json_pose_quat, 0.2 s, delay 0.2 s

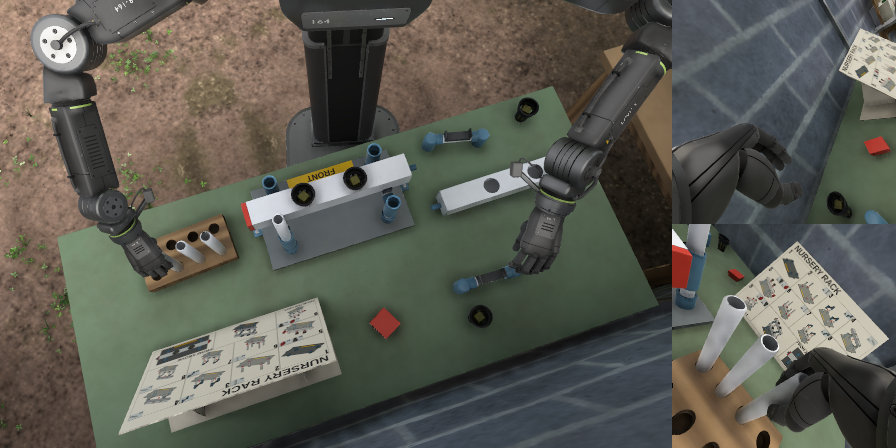R 490 -445 143, 0 -1 -100, 87 50 0, 18, tips 13 24 104, 18 55 105, 3 53 105, -11 48 102, -23 50 92. L 552 281 323, 24 -10 -97, -91 33 -26, 24, tips 13 -21 105, 17 -58 106, 4 -58 105, -10 -58 102, -23 -60 92. Base. Camera 700 -63 1215, -25 1 -97, 5 100 0
{"right": {"position": [0.490, -0.445, 0.143], "rotation": [0.002, 0.502, 0.865, -0.003], "gripper": 0.018, "thumb": [0.013, 0.024, 0.104], "index": [0.018, 0.055, 0.105], "middle": [0.003, 0.053, 0.105], "ring": [-0.011, 0.048, 0.102], "little": [-0.023, 0.050, 0.092]}, "left": {"position": [0.552, 0.281, 0.323], "rotation": [0.073, -0.569, 0.812, -0.110], "gripper": 0.024, "thumb": [0.013, -0.021, 0.105], "index": [0.017, -0.058, 0.106], "middle": [0.004, -0.058, 0.105], "ring": [-0.010, -0.058, 0.102], "little": [-0.023, -0.060, 0.092]}, "base": [0.000, 0.000, 0.000]}

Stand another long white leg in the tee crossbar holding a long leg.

{"right": {"position": [0.487, -0.443, 0.191], "rotation": [0.002, 0.483, 0.876, -0.003], "gripper": 0.003, "thumb": [0.014, 0.040, 0.099], "index": [0.018, 0.045, 0.102], "middle": [0.003, 0.047, 0.103], "ring": [-0.011, 0.049, 0.102]}, "left": {"gripper": 0.025, "ring": [-0.010, -0.059, 0.103], "little": [-0.023, -0.061, 0.092]}}
